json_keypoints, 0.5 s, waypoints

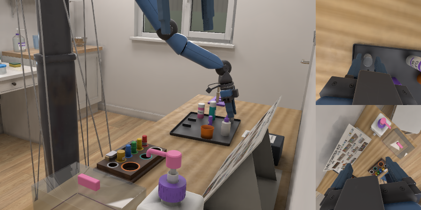R 732 -84 483, 15 3 -99, -36 -93 -8, 94. L 438 607 54, 27 10 -96, 34 -94 0, 39. Base. Camera 1193 -606 517, -69 66 -30, 68 73 4
{"right": {"points": [713.7, -87.5, 602.0, 752.1, -30.7, 488.2, 711.2, -136.7, 478.6]}, "left": {"points": [406.5, 595.6, 169.4, 448.4, 579.8, 54.2, 428.4, 635.0, 54.4]}, "base": [0.0, 0.0, 0.000]}

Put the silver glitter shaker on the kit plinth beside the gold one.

{"right": {"points": [713.6, -87.6, 602.0, 751.9, -30.8, 488.3, 711.1, -136.8, 478.6]}, "left": {"points": [406.7, 595.5, 162.8, 445.5, 588.3, 47.7, 431.7, 626.5, 47.8]}, "base": [0.1, 0.1, 0.000]}
